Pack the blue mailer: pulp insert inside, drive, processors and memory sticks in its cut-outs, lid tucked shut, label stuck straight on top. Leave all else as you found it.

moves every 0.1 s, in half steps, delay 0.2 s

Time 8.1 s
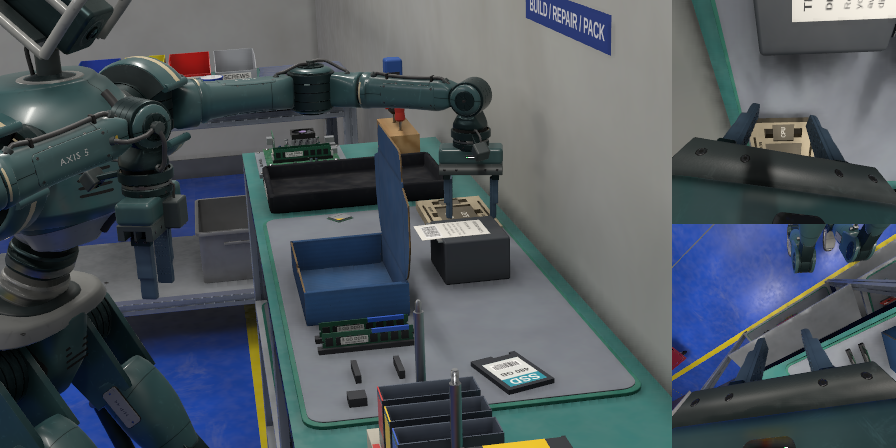C518 R435625588500600500522500597048e376583542 L554652727500600500401500515066e485596756

hold
hold
hold
hold
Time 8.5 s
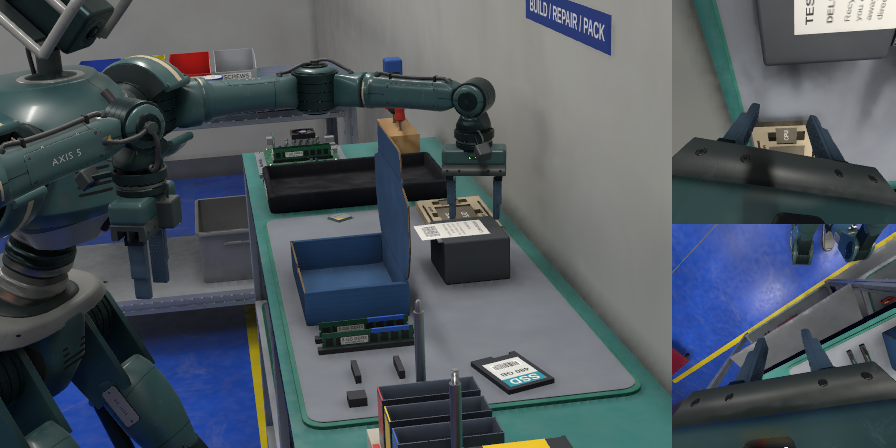C518 R434625588500600500523500597048e375582542 L555652727500600500401500516066e486596756

L497500530500494500500
L493500560500486500500
L488500589500480500500
L487500601500478500500
L489498605500478500500
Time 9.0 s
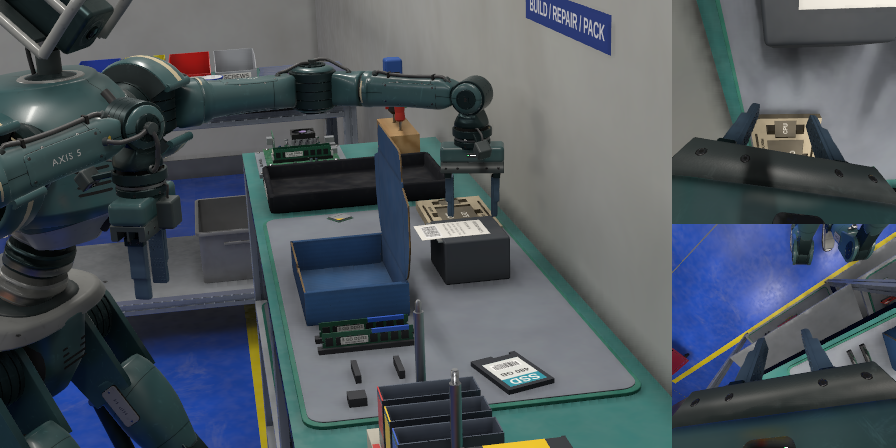C518 R434625588500600500523500597048e375582542 L554652735500600500400500509066e483596762

L489498601500478500500
L490500583500482500500
L493500560500488500500
L497500530500494500500
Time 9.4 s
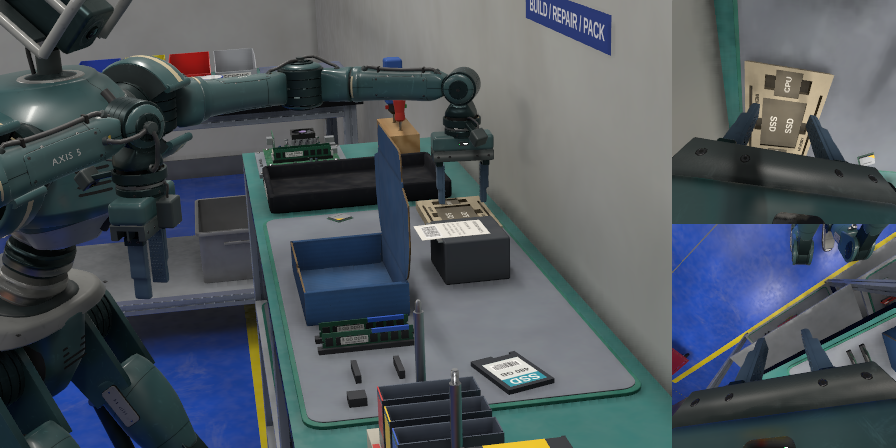C518 R434625588500600500523500597048e375582542 L551652757500600500400500493066e477597770

hold
L500500500
hold
L500504500
L500522500
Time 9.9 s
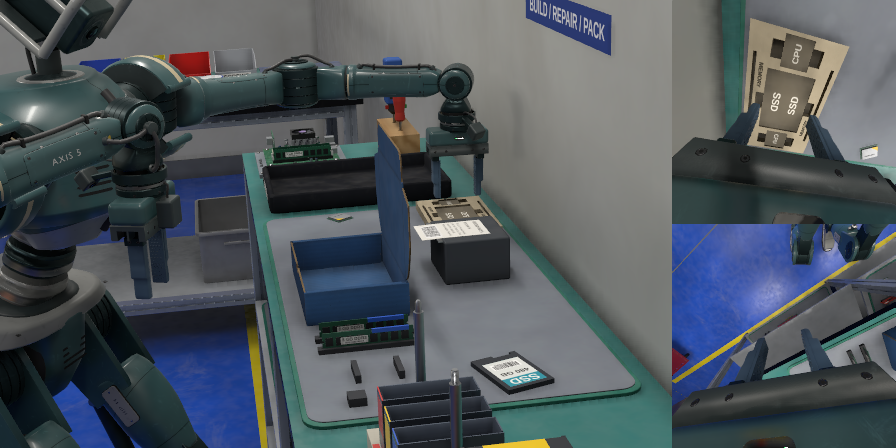C518 R434625588500600500523500597048e375582542 L551652762500600500401500489066e476597771

L500544500
L500548500e504510496
L500538498
L502518498
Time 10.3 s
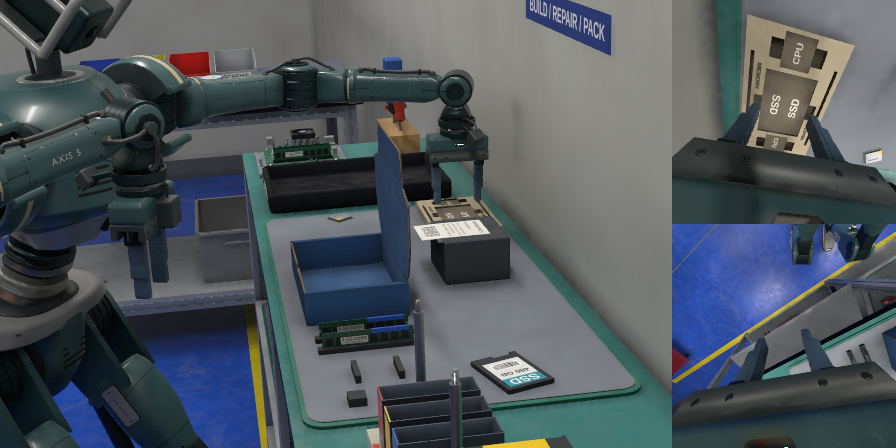C518 R434625588500600500523500597048e375582542 L551658762500600500401500490066e477599771

hold
hold
hold
L500500500500500500508
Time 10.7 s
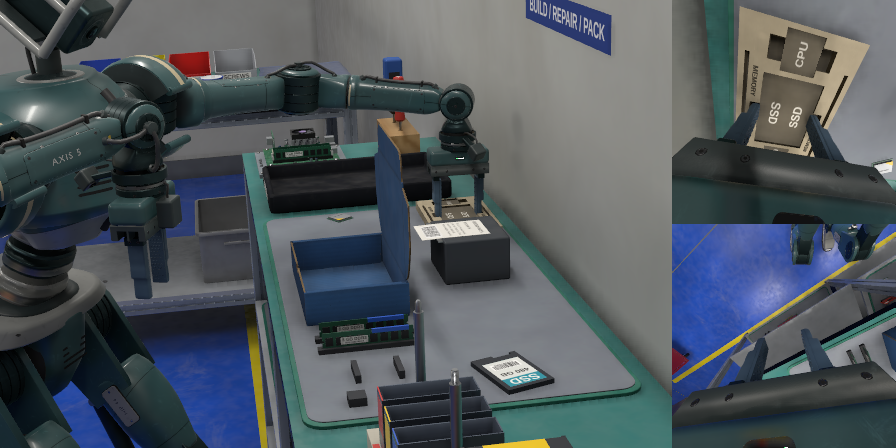C518 R434625588500600500523500597048e375582542 L551662762500600500401500490066e477599770

hold
hold
hold
L500504500
L500508500
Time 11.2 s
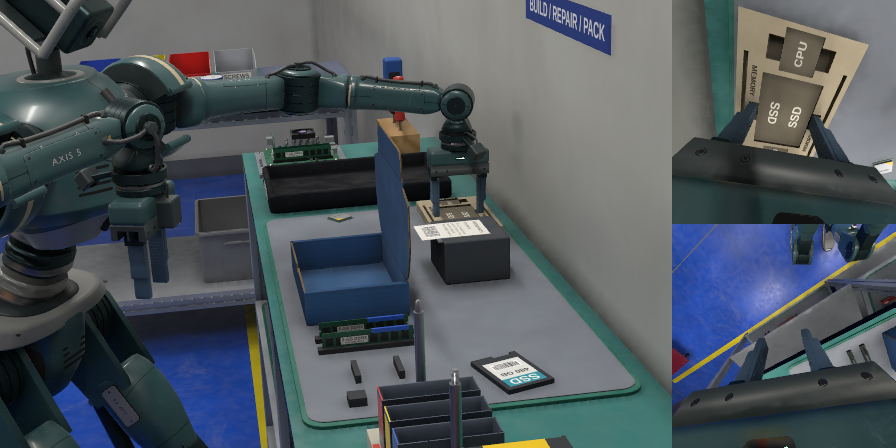C518 R434625588500600500523500597048e375582542 L551662762500600500401500490074e477599770

L500510500
L498508500
hold
L500502500
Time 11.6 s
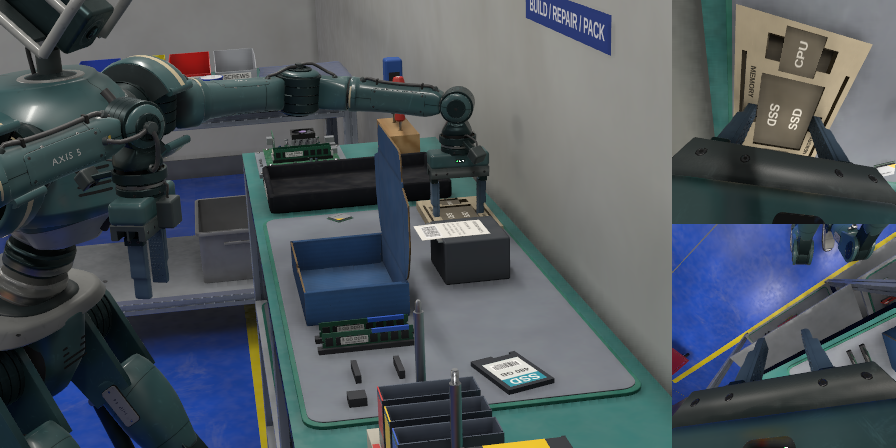C518 R434625588500600500523500597048e375582542 L551663762500600500401500490074e477600770

hold
hold
L500500500500500500492
hold
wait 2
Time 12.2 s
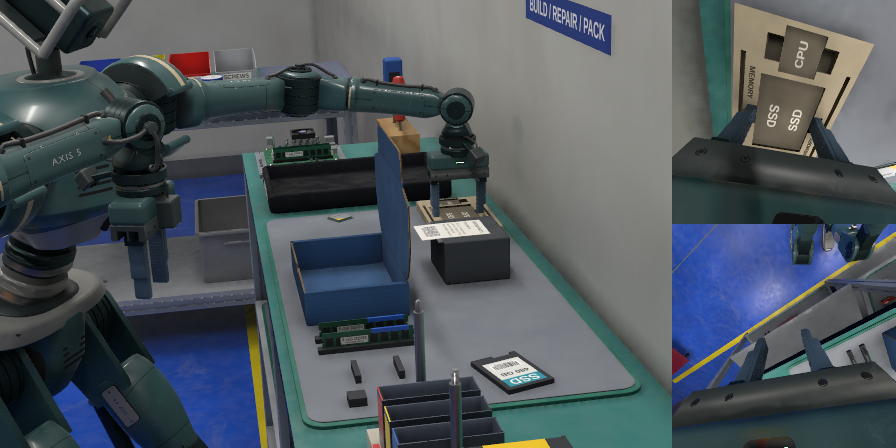C518 R434625588500600500523500597048e375582542 L551664762500600500401500490072e477600770

hold
hold
R480478491 L500482500
R457456480 L500464498
R439438471 L495452486
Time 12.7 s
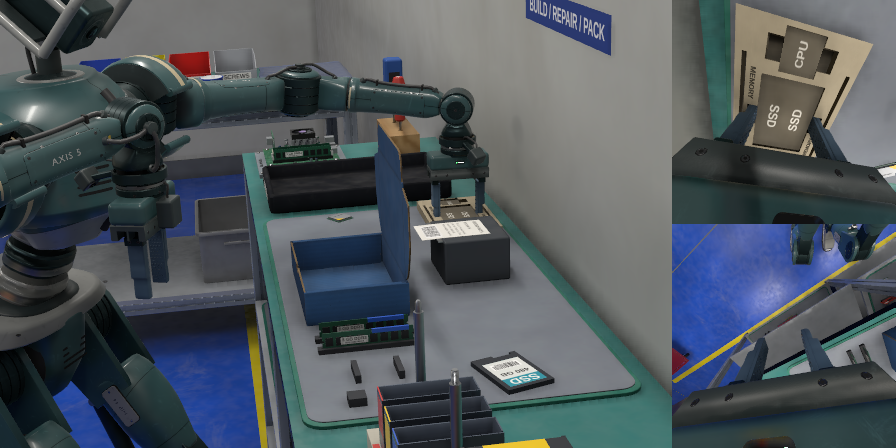C518 R433624587500600500523500597048e374582542 L551663762500600500401500489070e477599771

R434432469 L493450472
R445440475 L488444457
R459458482500500502500 L483438441
R477478489 L481436431
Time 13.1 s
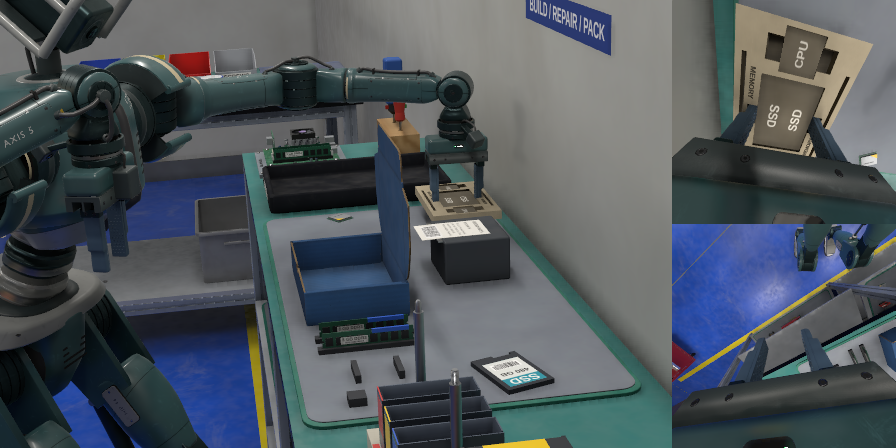C518 R420611582501600500523500597048e361583542 L549652757500600500401500490070e476596772

L480434427
L478436425e506474490
L476438425
L474442425
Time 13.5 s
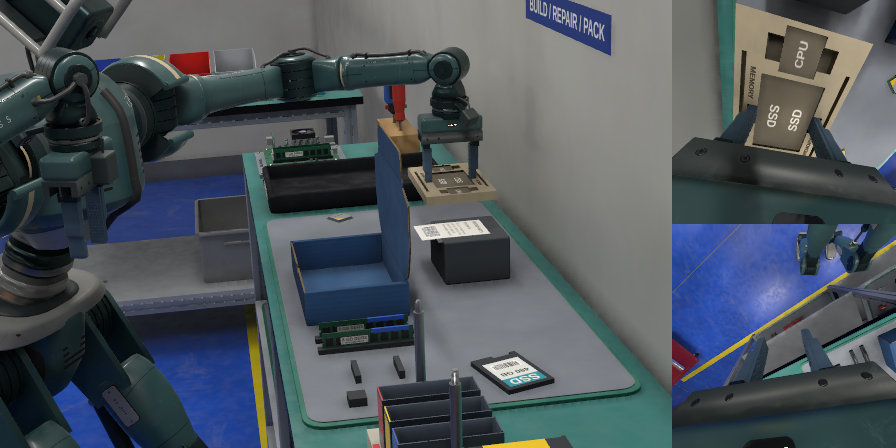C518 R418608580500600500523500597048e359583543 L545638742500600500401500490070e476592771

L475446429
L479458443
L484470459500500500500
L493486478
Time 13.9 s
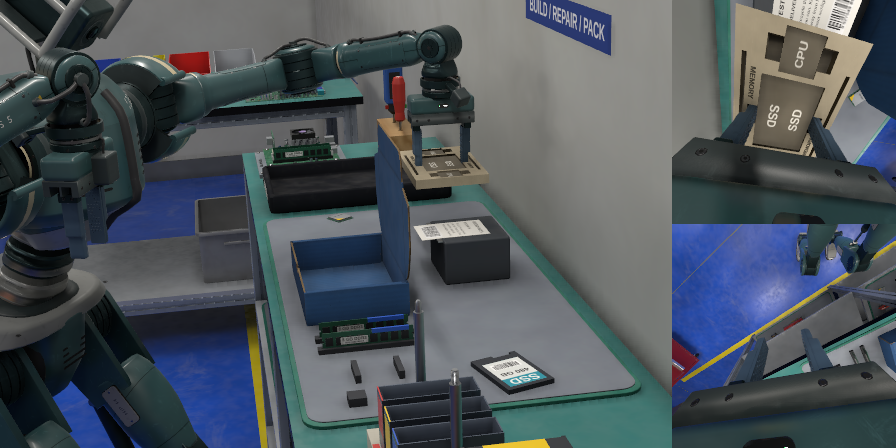C518 R418608580500600500523500597048e359583543 L540627727500600500401500490070e479588768

L498494492
hold
hold
B500500503
B500500510
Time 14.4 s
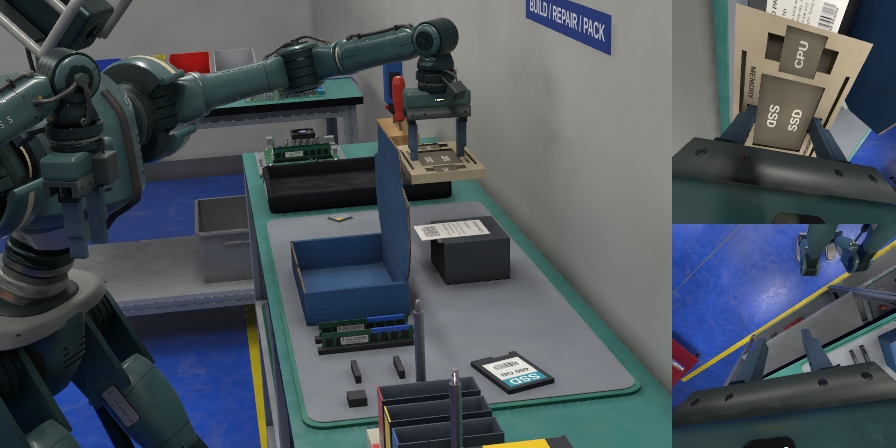C518 R418608580500600500523500597048e359583543 L539625724500600500401500489070e479588767

B500500522
B500499534
B500499545
B499499555
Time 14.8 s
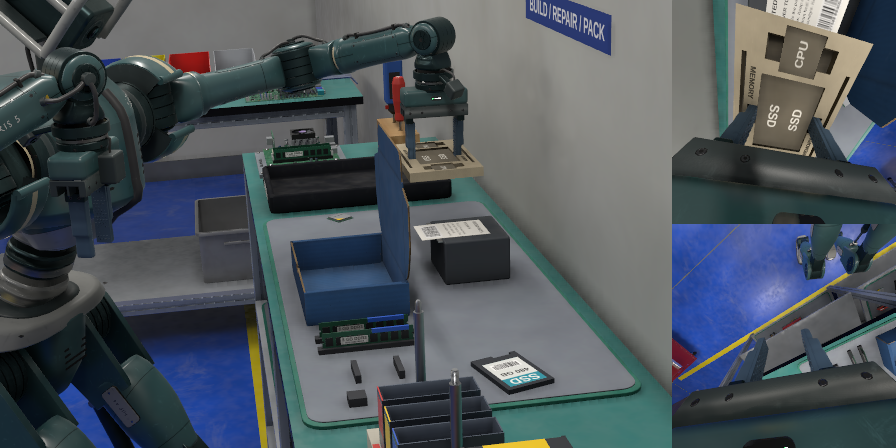C518 R422608582500600500519500598048e367583542 L537625731500600500401500485070e474588772

B499500563
B499500570
B500499575
B500499579
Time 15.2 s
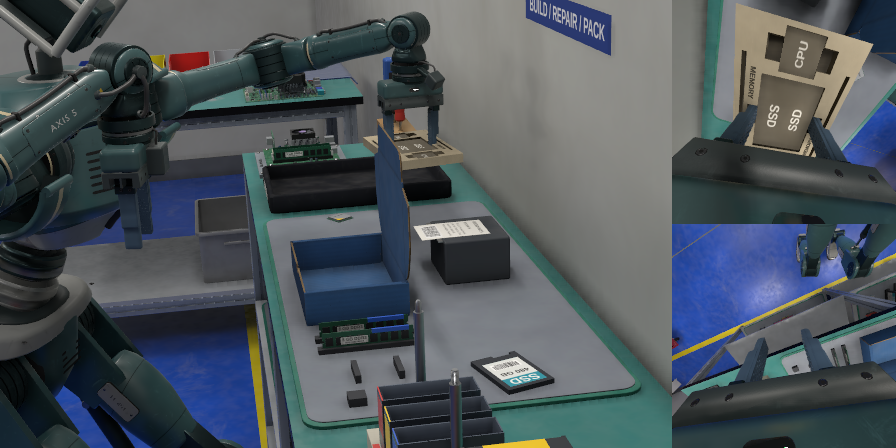C518 R436608590500600500502500600048e391583541 L525625756500600500405500469070e455588787

B499499581
B499500581
B499499579
B500499574
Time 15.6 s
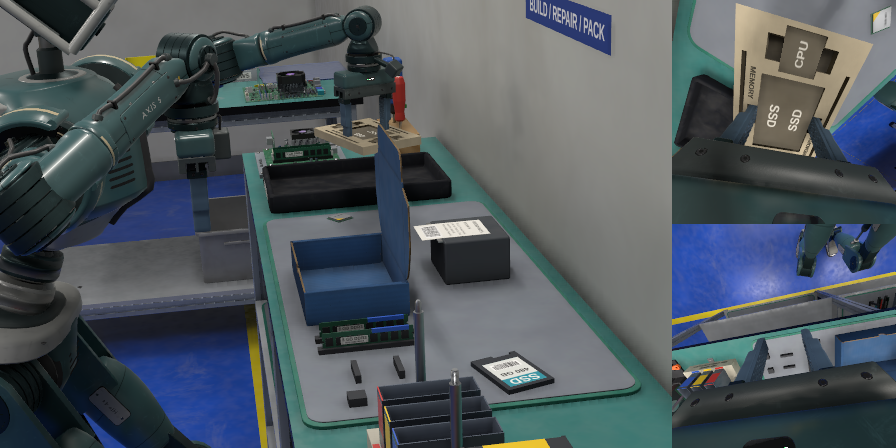C518 R455608605500600500479500598048e422583547 L502625787500600500415500448070e427588801

B499499569
B499500562
B500500554
B500500543
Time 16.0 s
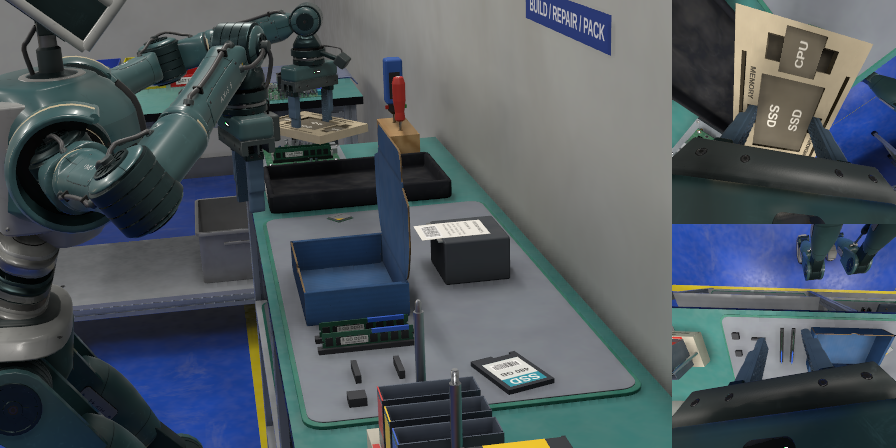C518 R468608622500600500459500591048e447583558 L476625810500600500428500431070e400588808

B500499532
B500500521
B500500510
hold
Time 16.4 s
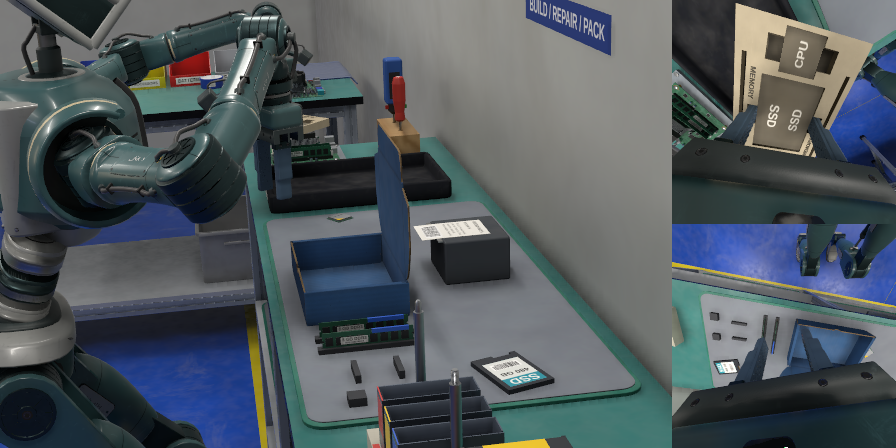C518 R473608633500600500448500586048e459583565 L459625820501600500436500423070e386588809

hold
hold
hold
hold
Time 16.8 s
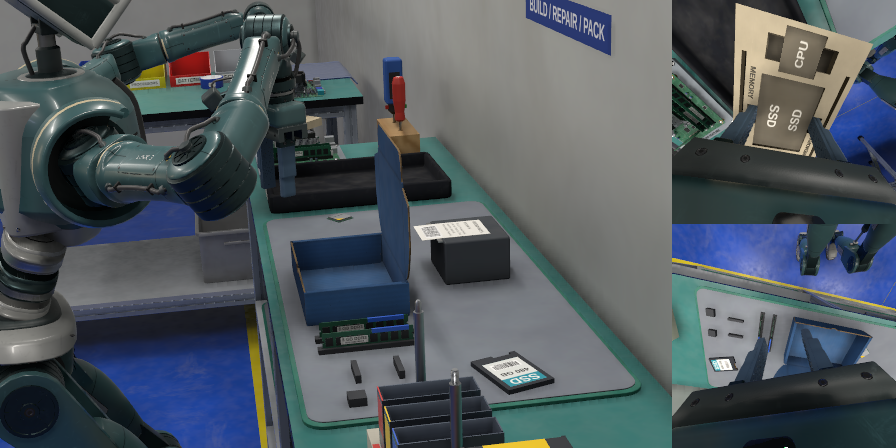C518 R474608633500600500447500585048e459583566 L458625821500600500437500422070e386588809

L506506468500506500500
L515512435500514500500
L520516409500520500500
L523516397500522500500
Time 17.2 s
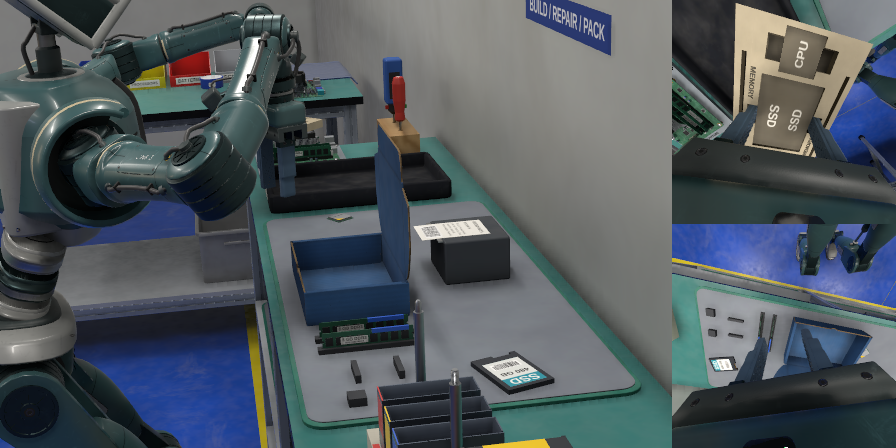C518 R474608633500600500447500585048e459583566 L459627815500600500433500425070e386589809

L525518389500522500500
L525518389498520500500e536498490
L523518389498520500500
L525516391500520500500
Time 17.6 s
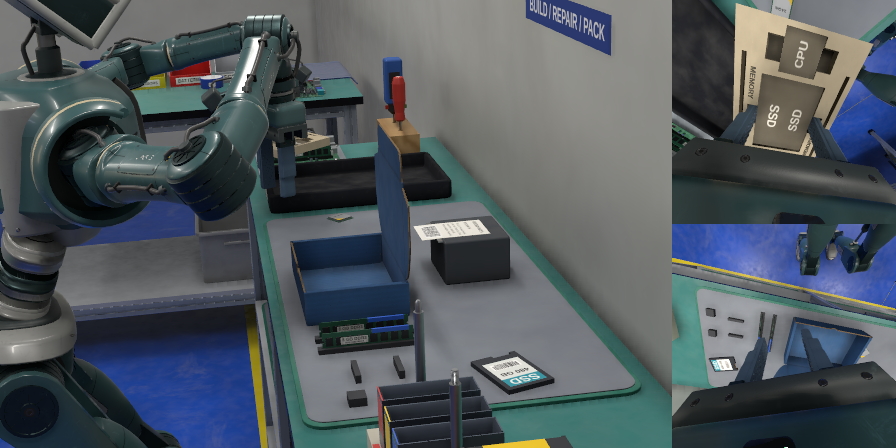C518 R474608633500600500447500585048e459583566 L464630792500600500423500437070e392590808

L525514389500520500500
L525512389500518500500
L523512389498518500500
L523512389498518500500e566496463
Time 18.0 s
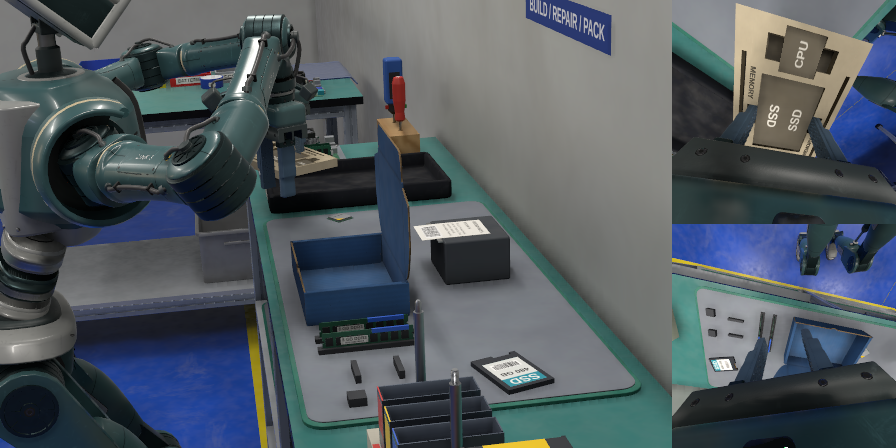C518 R474608633500600500447500585048e459583566 L469633768500600500414500448070e404590803

L525510391500518500500
L525508391500516500500
L525508389500516500500
L525510389500516498500
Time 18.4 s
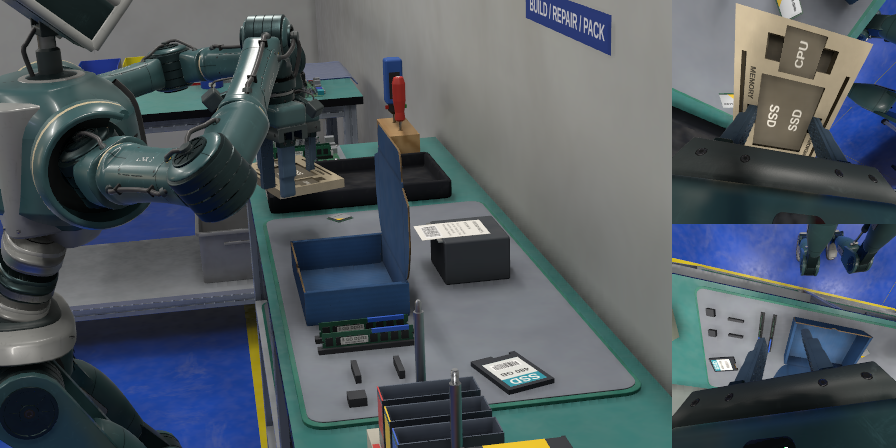C518 R474608633500600500447500585048e459583566 L474636745500600500408500460070e418590794

L527510389500516498500
L527512391500514500500
L529512390500514500500e560498417
L531514390498516498500e556498411
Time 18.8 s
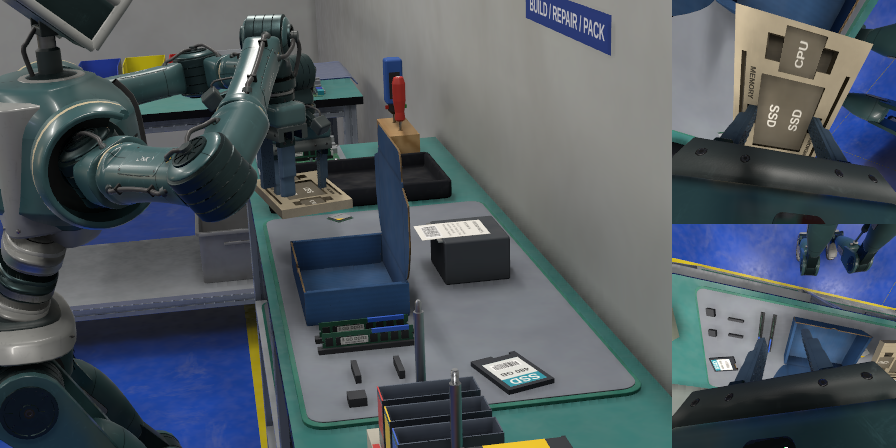C518 R474608633500600500447500585048e459583566 L479638721500600500405500470070e433591779

L533516392498516498500e548500410
L535520394500516500500
L541524398500514500500
L543526402500512498500
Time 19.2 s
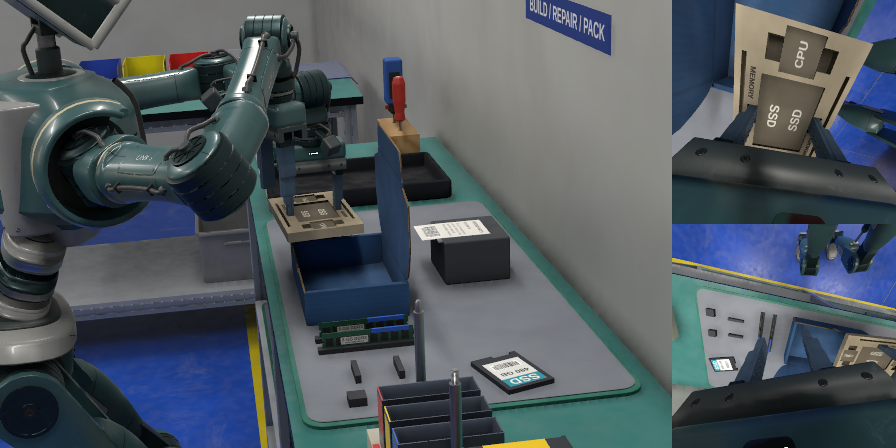C518 R474608633500600500447500585048e459583566 L486641698500600500402500481070e443591759

L538524422
L529518445498504498500
L517510473
L506504492
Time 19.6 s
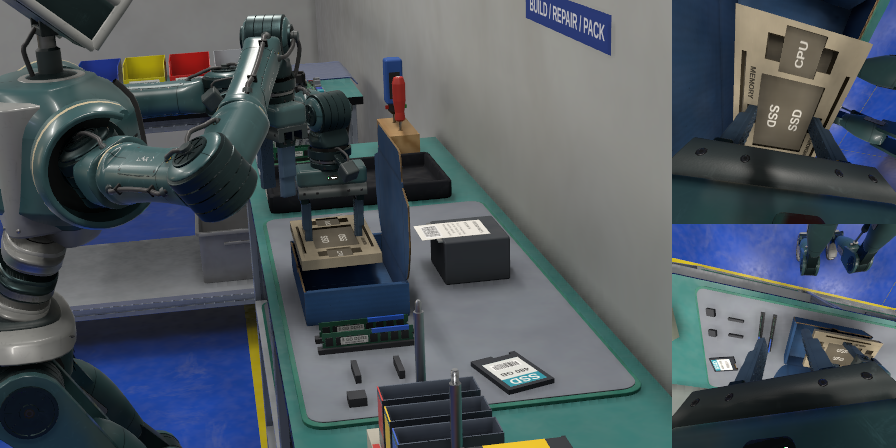C518 R474608633500600500447500585048e459583566 L493646681500600500401500487070e447594740

hold
hold
L508518490500500502500
L513538479500500504500
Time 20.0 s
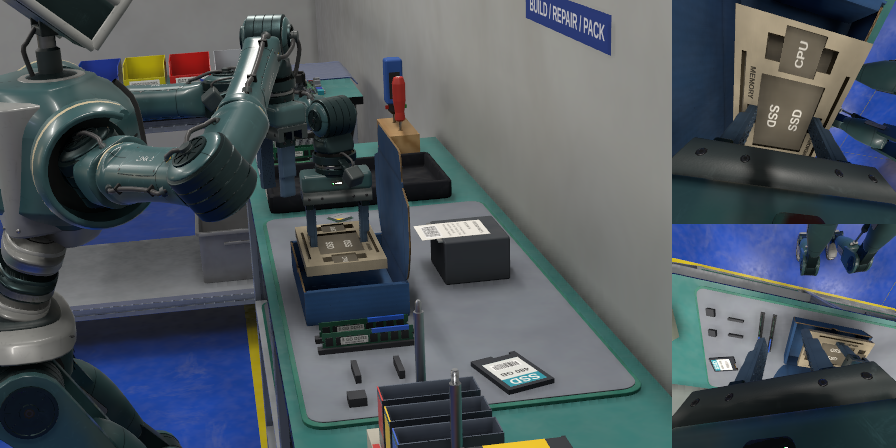C518 R474608633500600500447500585048e459583566 L494647680500600499401500487070e447595739

L507554482
L498556492e498522494
L490548498
L488536499
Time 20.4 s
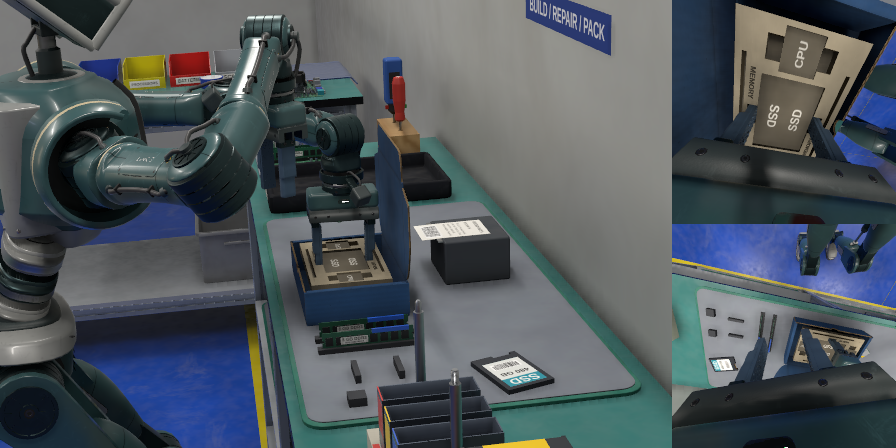C518 R474608633500600500447500585048e459583566 L495657677498600500401498487070e447599734

L492528498
L498520502
L500510502
hold
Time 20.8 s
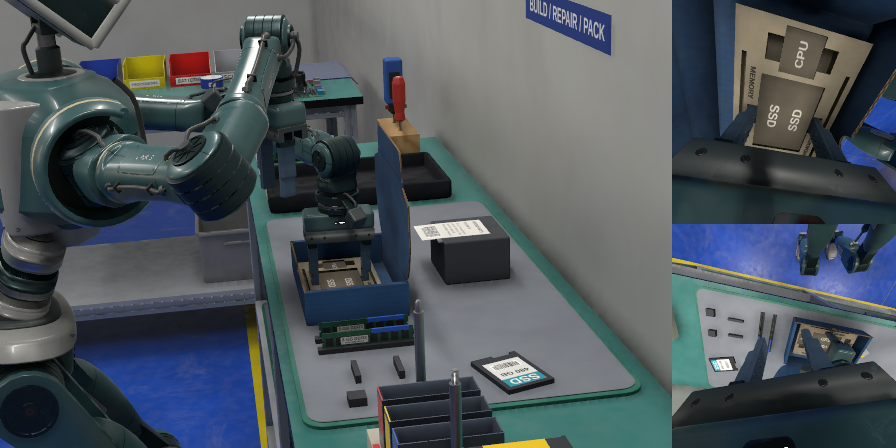C518 R474608633500600500447500585048e459583566 L494663677499600500401499487070e447602735

hold
L500506502500502502510
L500506502500502502503
hold
hold
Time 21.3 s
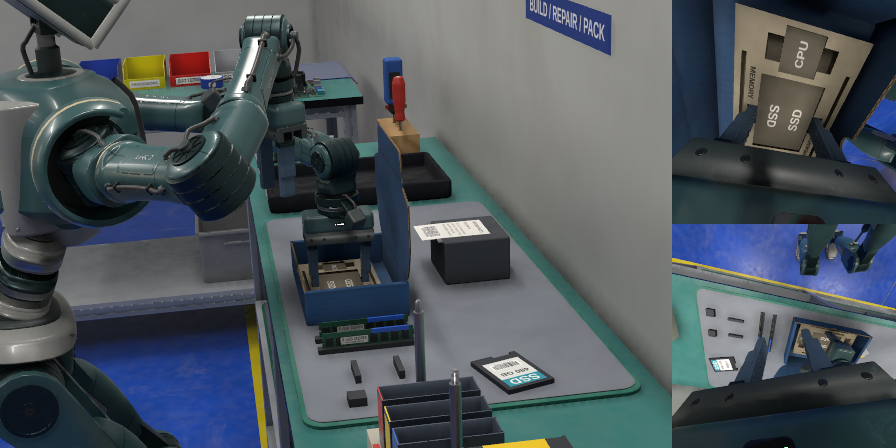C518 R474608633500600500447500585048e459583566 L494663677499600500401499488073e447602735

L498506500
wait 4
R518510491500490500534 L498488500
R535522482500478500500 L498466500
R551532474500468500500 L502442500
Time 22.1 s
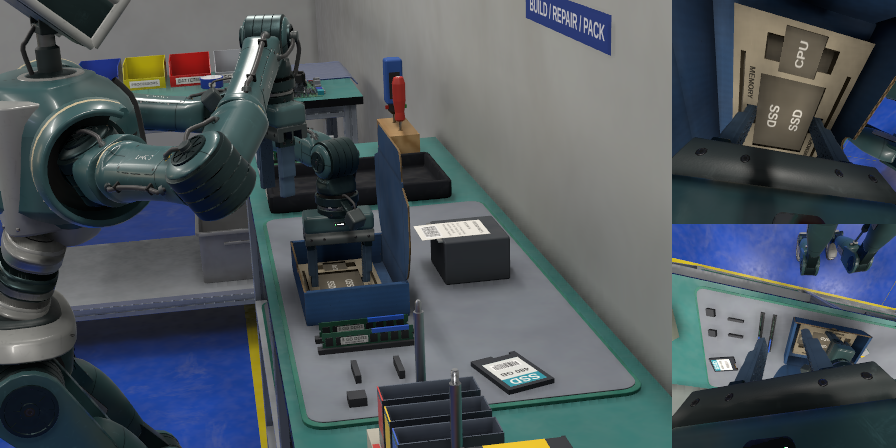C518 R474608633500600500447500585048e459583565 L494663677499600500401499488073e447602735

R557536471500464500500 L500430502
R563538469500462500500 L496442510
R565540469500462500500 L489464525
R566540467500462500500 L476478549e495482562
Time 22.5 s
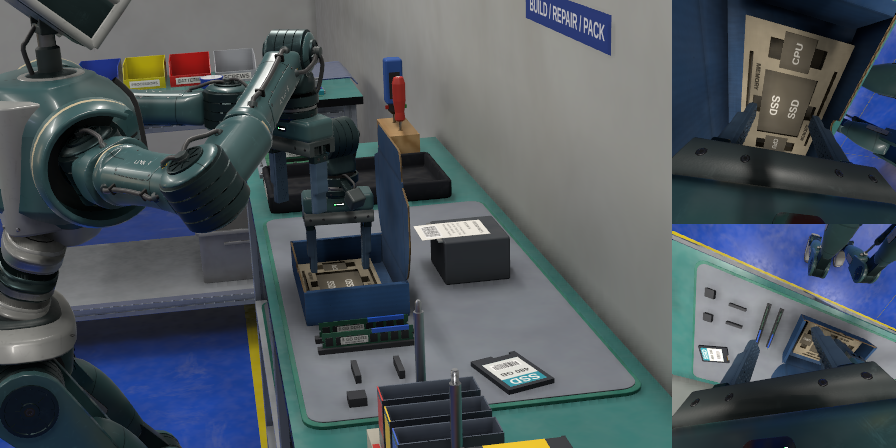C518 R485615628500600500429500570082e457587563 L494651677499600499401499488073e448596737

R566540465500462498500 L464480574
R568542465500462498500 L454482592
R572542462500462498500 L451484599500498502500
R574544460500462500500 L449488601
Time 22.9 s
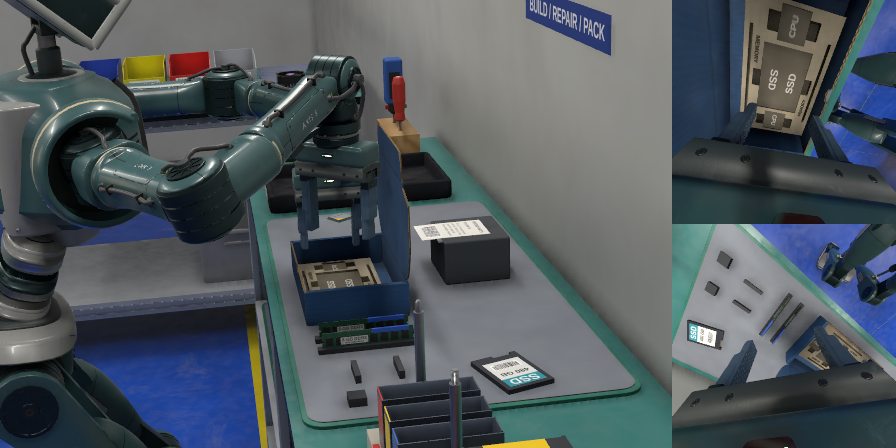C518 R499623621500600500412500548082e456590563 L488646689499600499401499488073e445594754

R574546460500460500500 L449490601
R576546460500460498500 L449490603e445496599
R578546460500462498500 L447490603e437492595
R578548460500462498500 L447494601e430494589
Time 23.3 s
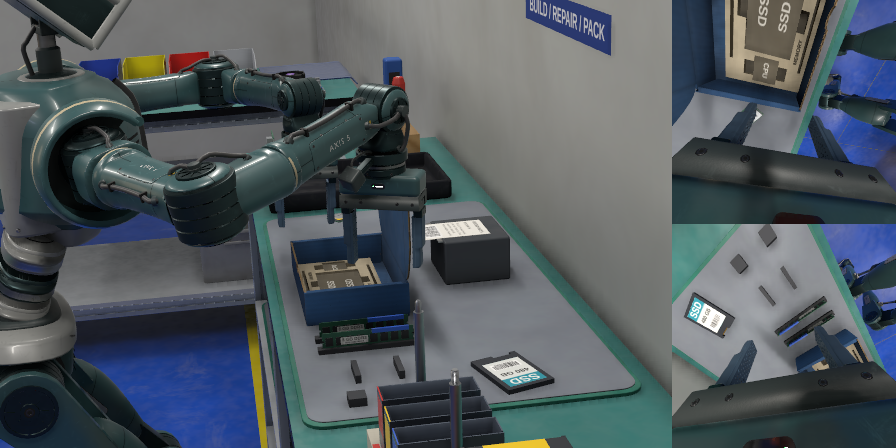C518 R514633612499600500402499522082e459591564 L478643710499600499401499488073e435593775

R578550460500462498500 L447498601
R578548460500462498500 L447498601
R578548462500462498500 L447500601500500502500
R576550462500462498500e542504544 L449498601e450502538
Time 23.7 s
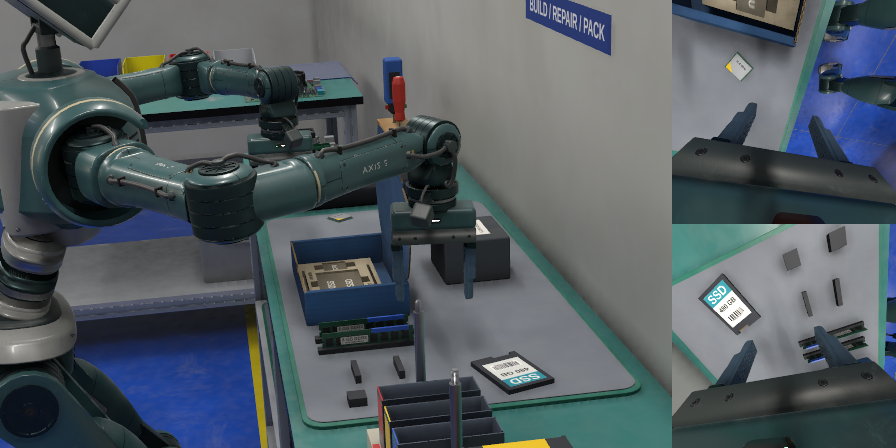C518 R531643603499600500400499495082e465592569 L467642731499600500401499488073e420593793

R574550464500462500500 L451496601e407500555
R563538471500470498500 L449496601498500500500e398494549
R545528482500478498500 L451496599
R526514491500488498500 L460496578
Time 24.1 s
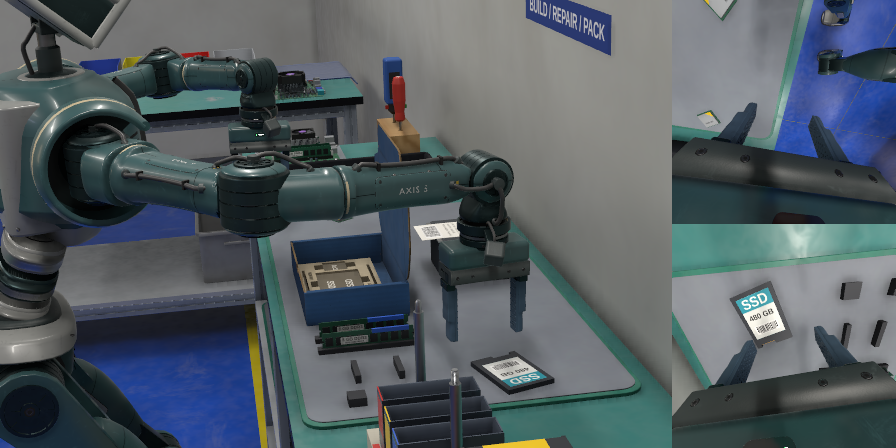C518 R546653595499600500405499468082e474594579 L456641753499600500401499488073e400593805

L471496555
L483498529
L494500510
hold
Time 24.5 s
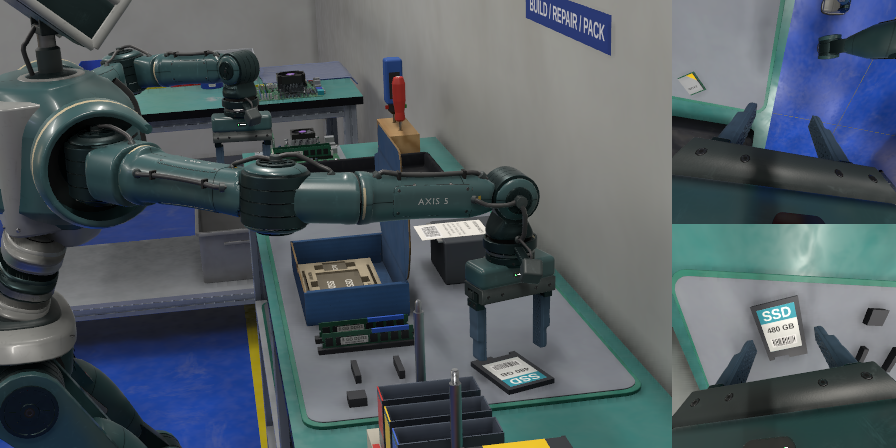C518 R550656593500600500408500461082e476595582 L449640768499600500401499488073e387593809

hold
hold
hold
R502520504
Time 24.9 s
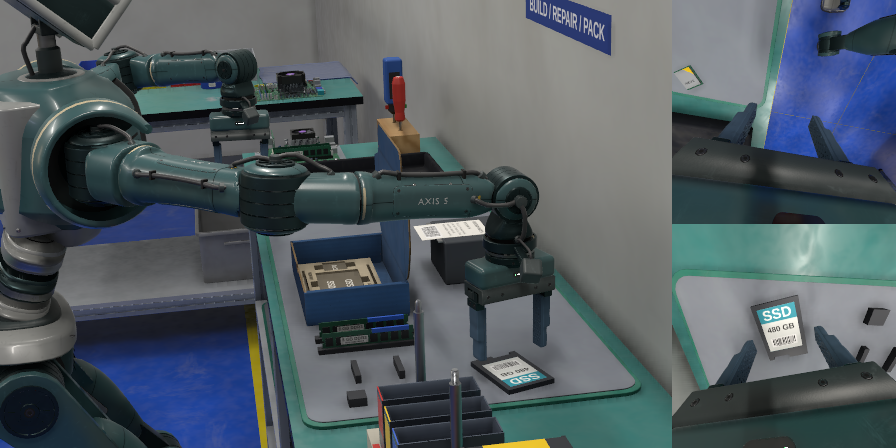C518 R550656593500600500408500461082e476595582 L449640768499600500401499488073e387593809

R504540506500498500500
R502544506
R502532502
R500518500
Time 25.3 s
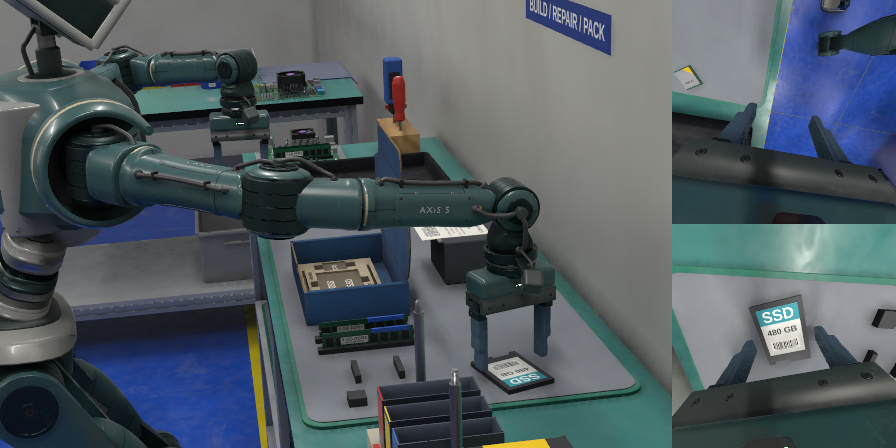C518 R551662594500600500408500460082e477598583 L449640768499600500401499488073e387593809

hold
R500500502
hold
hold
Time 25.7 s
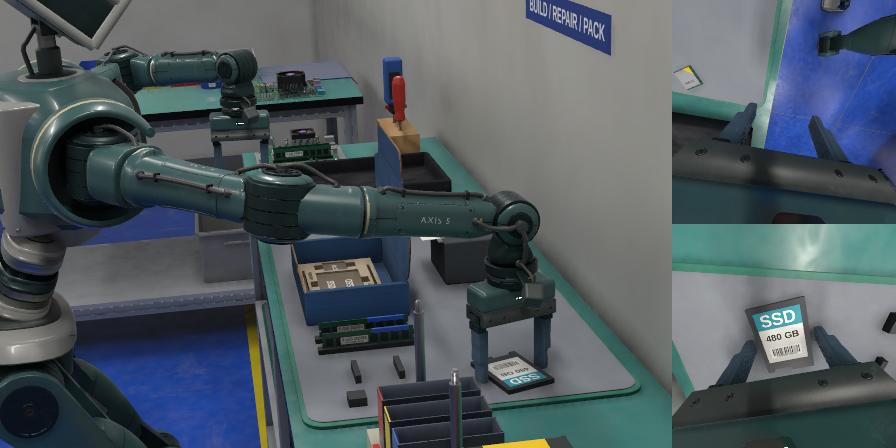C518 R551664594500600500408500461082e477599584 L449640768499600500401499488073e387593809

hold
R500500500500500500484
hold
hold
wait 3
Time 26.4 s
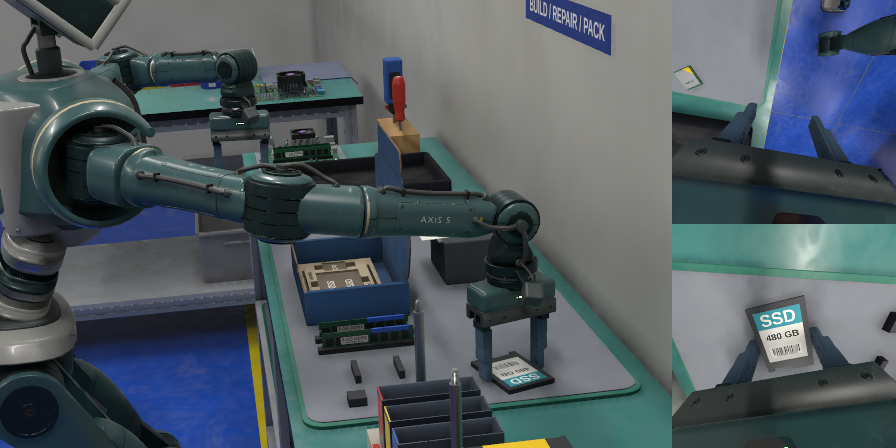C518 R551664594500600500408500460069e477599584 L449640768499600500401499488073e387593809

R500500500500500500495
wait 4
R500482500
R498464502
R486458509500502500500
R471462515500504500500
R447466529500506500500
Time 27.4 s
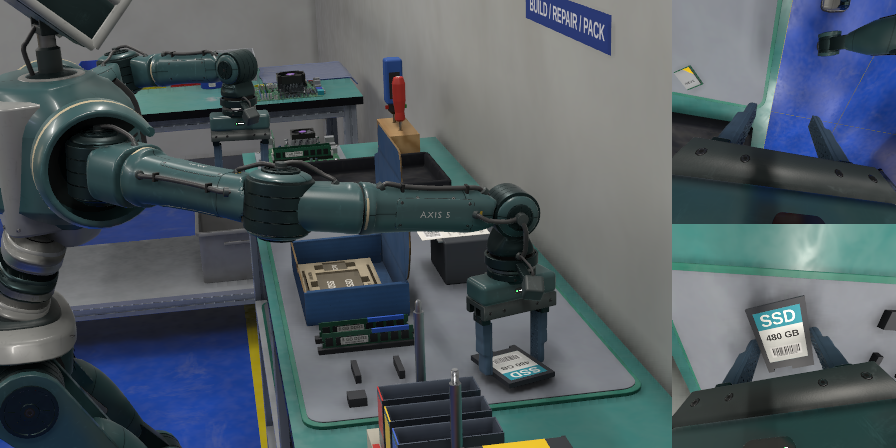C518 R551660595500600500408500461069e476597582 L449640768499600500401499488073e387593809

R428468544502506500500e457482448
R414470552500506502500
R413472556500506502500
R411476558500506502500
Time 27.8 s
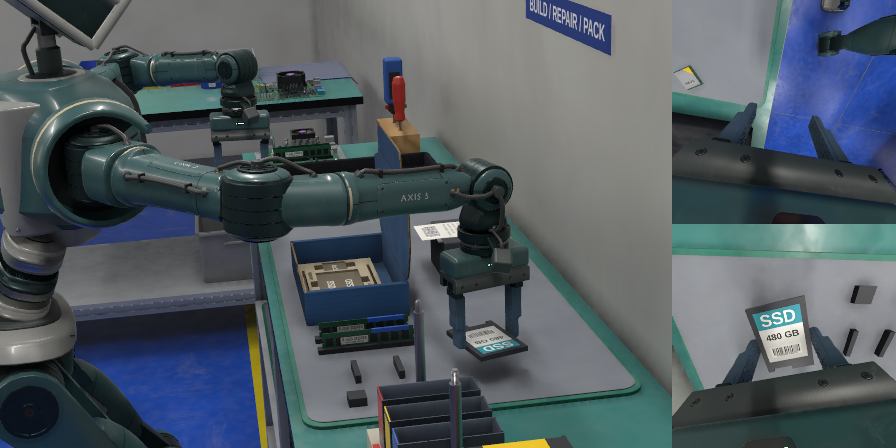C518 R539653602501600500407501464069e468593572 L449640768499600500401499488073e387592809

R411478560502504502500
R413480564502504502500
R417478568500504502500
R421478572500504502500
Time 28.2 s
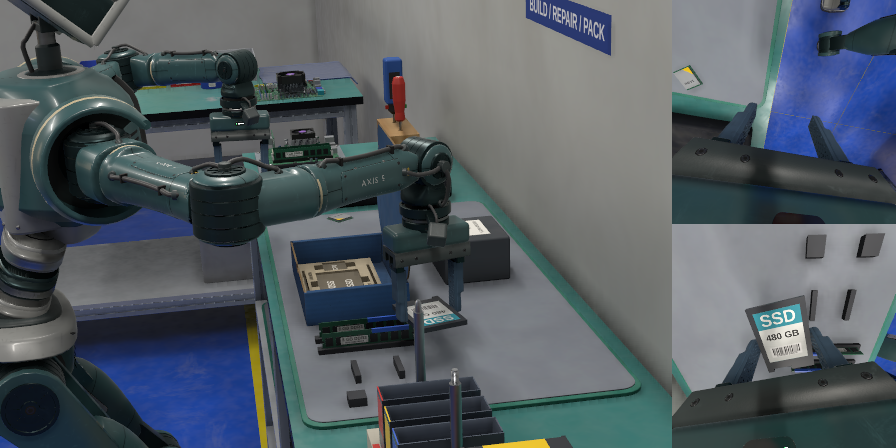C518 R520648614500600500405500468069e461593566 L449640768498600500401498488073e387592809

R426478578500504502500
R436480585502506500500
R446482593502506500500
R459488598500506502500e551482552
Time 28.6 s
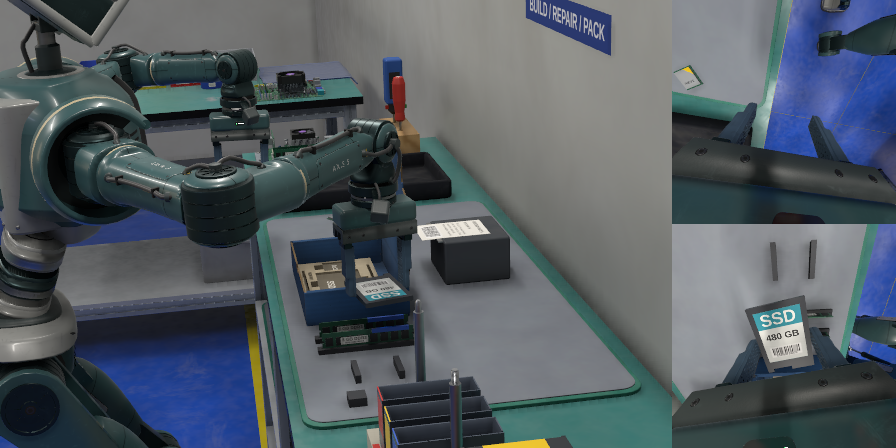C518 R504643630500600499404500471069e463592568 L449640768499600500401499488073e387592809

R471496604500508502500e561482567
R481506605500512500500e562486577
R485516605502514500500
R489522603502514500500
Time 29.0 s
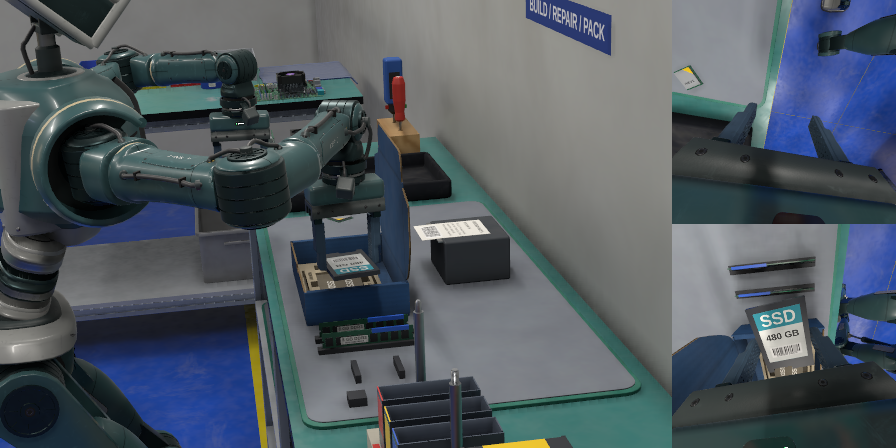C518 R496641650500600499403500476069e475589581 L449640768499600500401499488073e387593809

R491526599500512500500
R494524580500510500500
R495518556502506500500
R497508528502504500500
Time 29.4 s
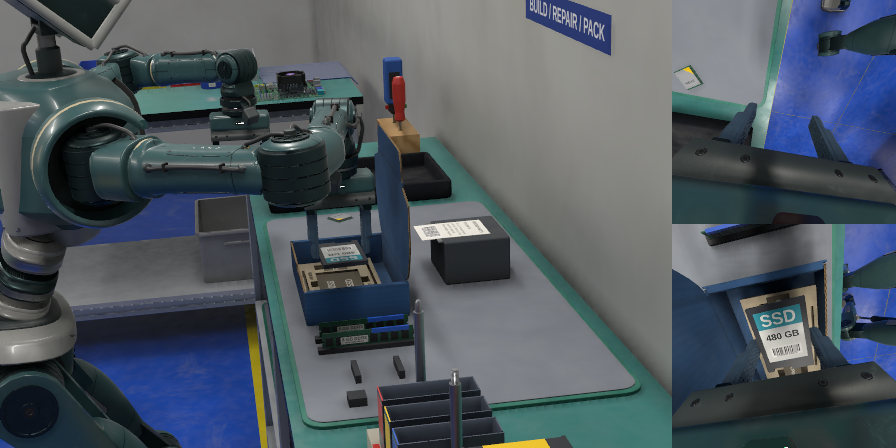C518 R494646672500600499401500486069e485590599 L449640768499600500401499488073e387593809

R498502510
hold
hold
R500518502498500498500
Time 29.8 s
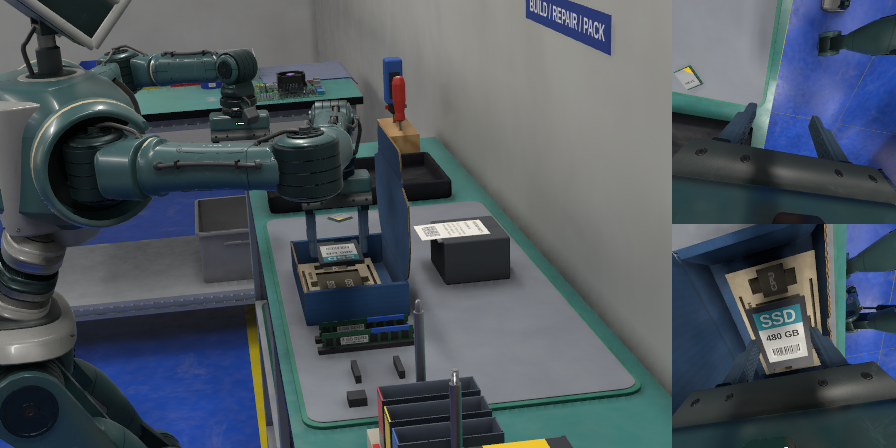C518 R494648677500600500401500488069e486591602 L449640768499600500401499488073e387593809

R500538504498500496500
R500546504496500496500e505512514
R500540504496500496500e505508512
R500528504
